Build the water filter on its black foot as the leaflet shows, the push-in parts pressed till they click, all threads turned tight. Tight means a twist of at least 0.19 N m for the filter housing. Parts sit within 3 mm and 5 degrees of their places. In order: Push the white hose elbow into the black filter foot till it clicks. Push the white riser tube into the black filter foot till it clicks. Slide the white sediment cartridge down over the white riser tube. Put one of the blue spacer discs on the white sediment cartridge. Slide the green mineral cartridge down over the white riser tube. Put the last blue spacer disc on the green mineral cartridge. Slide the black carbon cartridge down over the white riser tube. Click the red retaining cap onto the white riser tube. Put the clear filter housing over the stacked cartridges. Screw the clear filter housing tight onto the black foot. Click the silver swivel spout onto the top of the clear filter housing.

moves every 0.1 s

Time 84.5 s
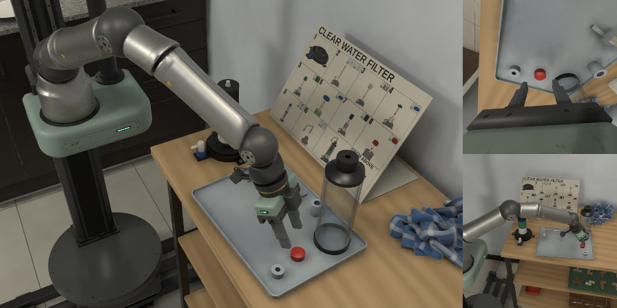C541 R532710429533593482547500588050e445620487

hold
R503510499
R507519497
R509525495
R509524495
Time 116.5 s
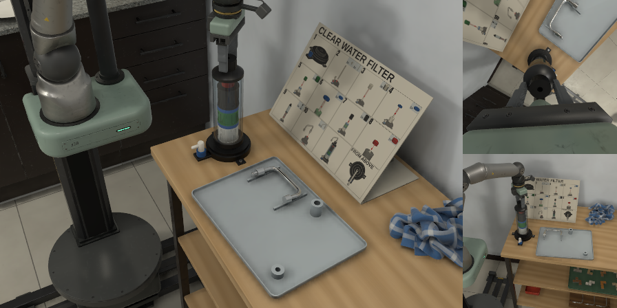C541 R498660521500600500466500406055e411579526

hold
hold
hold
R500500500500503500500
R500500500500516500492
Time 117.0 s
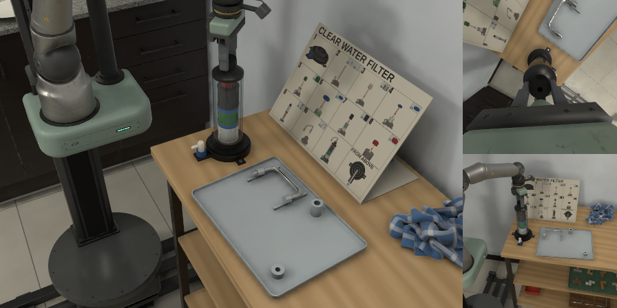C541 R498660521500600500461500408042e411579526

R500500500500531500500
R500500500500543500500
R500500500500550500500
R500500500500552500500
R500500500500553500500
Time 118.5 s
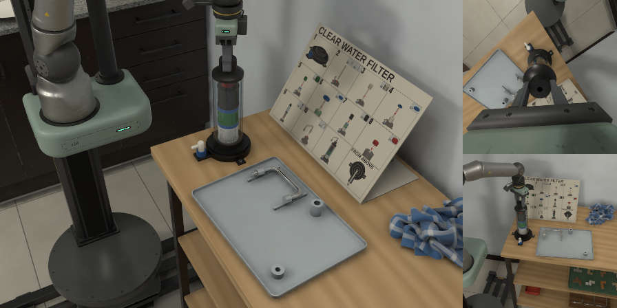C541 R498660521500600500517500599042e412578533

R501500500500553500500
R501500500500553500500
R501500500500553500500
R501500500500553500500
R500500500500553500500
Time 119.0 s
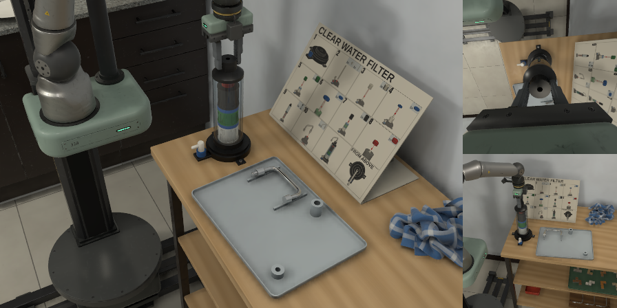C541 R498660522500600500593500537042e412577535

R500500500500553500500
R500500500500553500500
R500500500500553500500
R500500500500553500500
R500500500500553500500
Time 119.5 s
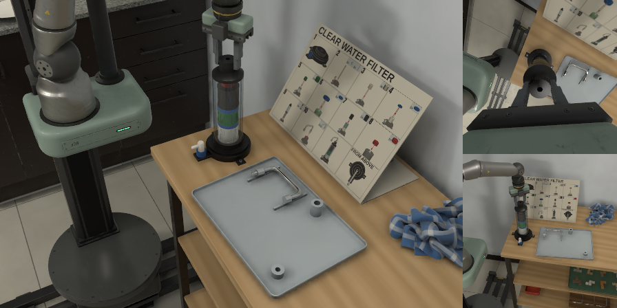C541 R498660522500600500581500441042e412577537

R500500500500552500500
R500500500500551500500
R500500500501544500500
R500500500501533500513
R500500500500518500500
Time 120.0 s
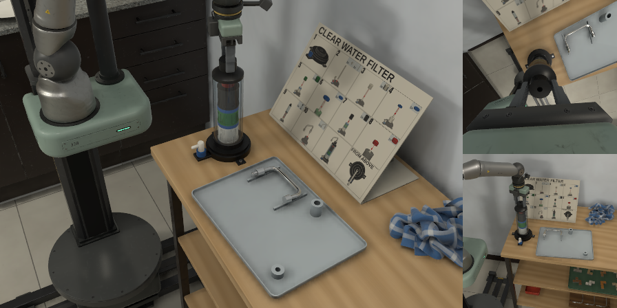C541 R498661521500600500515500401055e413577538

hold
hold
R500500500501497500500
R500500500501484500500
R500500500500469500500
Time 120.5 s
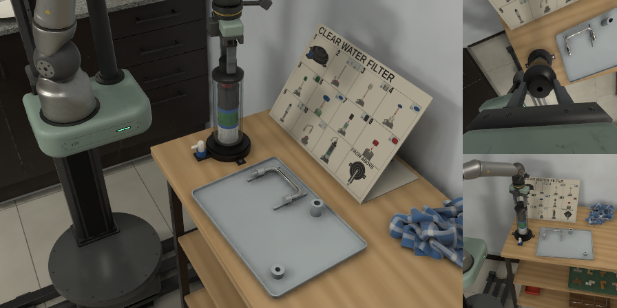C541 R498660521500600500530500405055e413577538

R500500500500458500500
R500500500500451500500
R500500500500448500500
R500500500500447500500
R500500500500448500500
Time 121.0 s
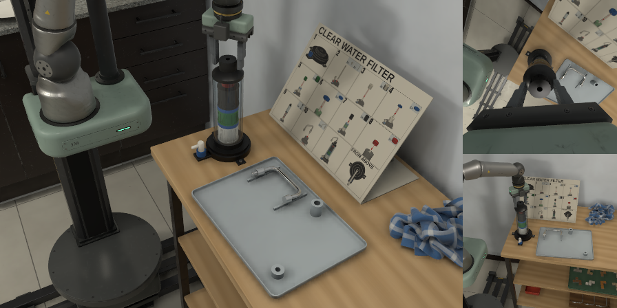C541 R498660521500600500595500469055e412577536

R500500500500448500500
R500500500500447500500
R500500500500447500500
R500500500500448500500
R500500500500448500500
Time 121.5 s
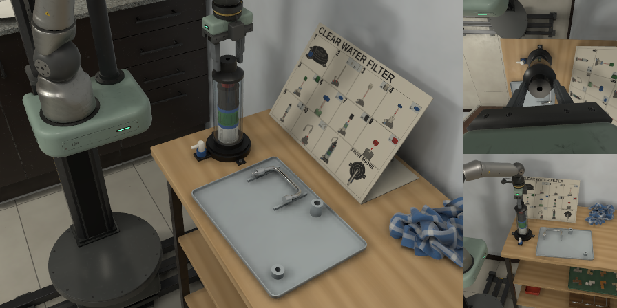C541 R498660522500600500577500563055e412578535

R500500500500447500500
R500500500500447500500
R500500500500448500500
R500500500500448500500
R500500500500447500500
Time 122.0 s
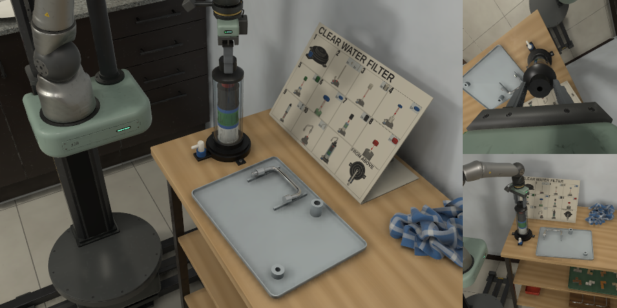C541 R498660521500600500488500599055e412578533

R500500500500447500500
R500500500500448500500
R500500500500448500500
R500500500500447500500
R500500499500447500500
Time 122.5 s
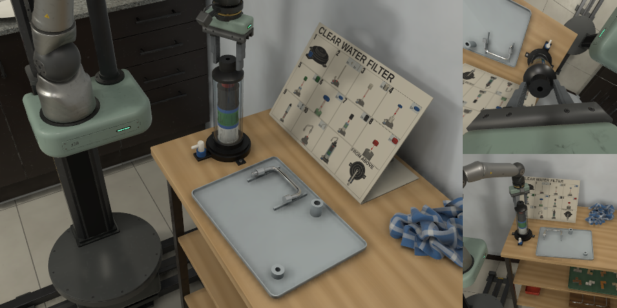C541 R498660521500600500409500542055e412578531

R500500500500448500500
R500500500500448499500
R500500500500447499500
R500500500500447500500
R500500500500448500500
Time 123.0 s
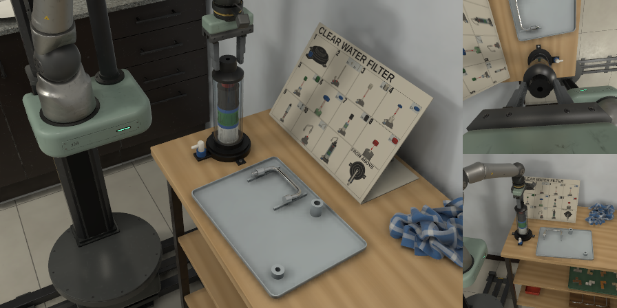C541 R498660521500600500416500446055e411578528

R500500500500450500500
R500500500500457500500
R500500500500467500500
R500500500500482500500
hold
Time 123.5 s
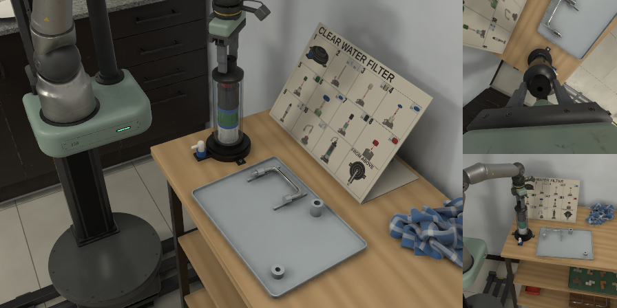C541 R498660521500600500461500408055e411579526

hold
hold
R500500500500500500480
hold
hold
hold
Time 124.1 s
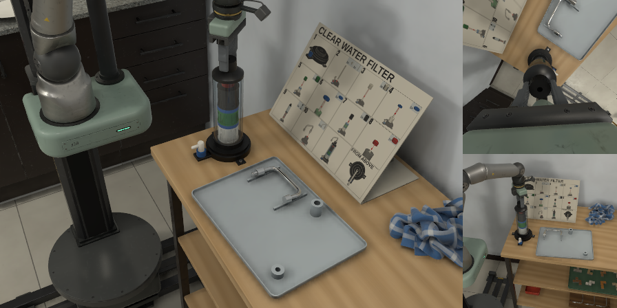C541 R498660521500600500461500408041e411579526

R500500500500503500500
R500500500500516500492
R500500500500530500500
R500500500500542500500
R500500500500549500500
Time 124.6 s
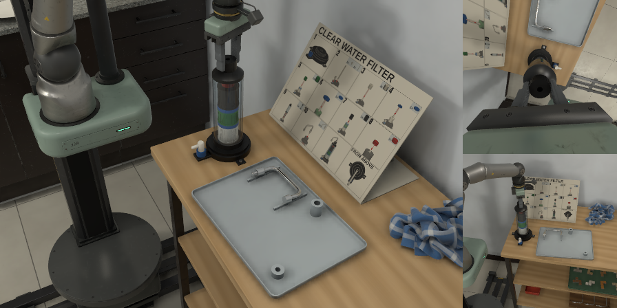C541 R498660521500600500427500432041e411578528

R500500500500551500500
R500500500500552500500
R500500501500552500500
R500500501500552500500
R500500500500552500500
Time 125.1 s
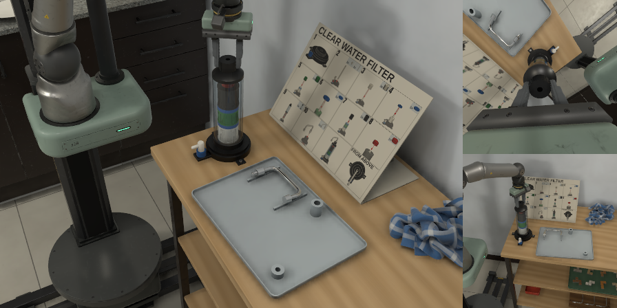C541 R498661521500600500403500524041e411578531

R500500500500552500500
R501500500500552500500
R501500500500552500500
R501500500500552500500
R501500500500552500500
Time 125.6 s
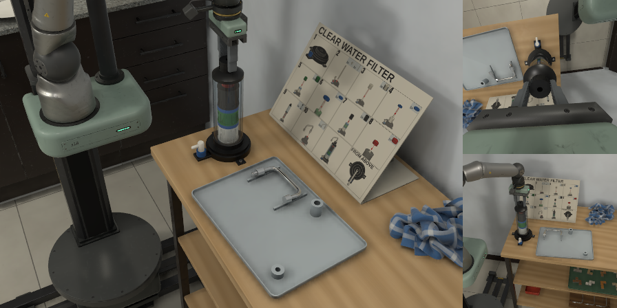C541 R498661521500600500467500594041e412578533

R501500500500552500500
R501500500500552500500
R501500500500552500500
R501500500500552500500
R501500500500552500500
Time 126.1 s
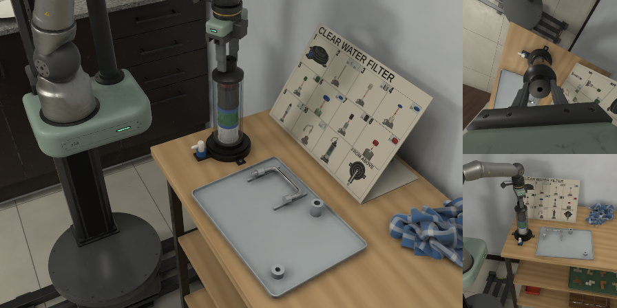C541 R498661522500600500562500579041e412578535

R501500499500552500500
R501500499501552500500
R501500499500552500500
R501500499500552500500
R500500499500553500500
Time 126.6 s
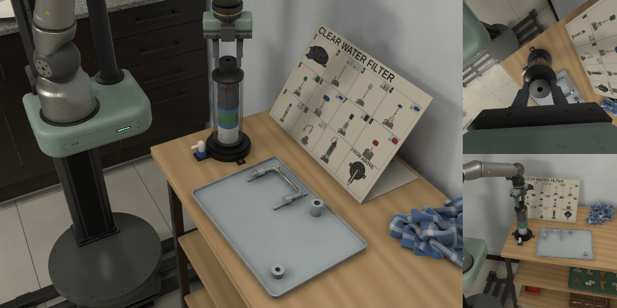C541 R498661522500600500600500491041e413578536

R500500499500553500500
R500500499500553500500
R500500500500554500504
R501500501500553500490
R501500500500544500500
